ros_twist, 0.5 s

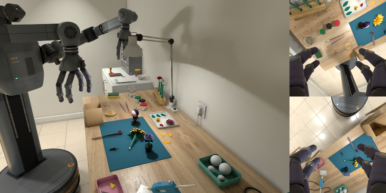R 639 -96 305, -1 0 -100, -16 99 0, 119, tips 22 -71 176, 22 67 176, -22 67 176, -22 -67 176. L 568 441 393, -2 -7 -100, 27 -96 6, 119, tips 22 71 176, 22 -67 176, -22 -67 176, -22 67 176. Camera 1266 -674 599, -41 84 -36, 90 44 1

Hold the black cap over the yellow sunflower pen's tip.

right_twist: {linear: {x: 0.078, y: 0.025, z: -0.207}, angular: {x: 0.00, y: 0.00, z: 0.37}}
right_gripper: {position: 0.084}
right_thumb: {thumb_x: 0.000, thumb_y: 0.028, thumb_z: 0.000}
right_index: {index_x: 0.000, index_y: -0.036, index_z: -0.004}
right_middle: {middle_x: 0.000, middle_y: -0.036, middle_z: -0.004}
right_ring: {ring_x: 0.000, ring_y: 0.036, ring_z: -0.004}
left_twist: {linear: {x: -0.107, y: -0.087, z: -0.130}, angular: {x: -0.16, y: 0.07, z: 0.71}}
left_gripper: {position: 0.086}
left_thumb: {thumb_x: 0.000, thumb_y: -0.027, thumb_z: 0.000}
left_index: {index_x: 0.000, index_y: 0.035, index_z: 0.000}
left_middle: {middle_x: 0.000, middle_y: 0.035, middle_z: 0.000}
left_ring: {ring_x: 0.000, ring_y: -0.035, ring_z: 0.000}
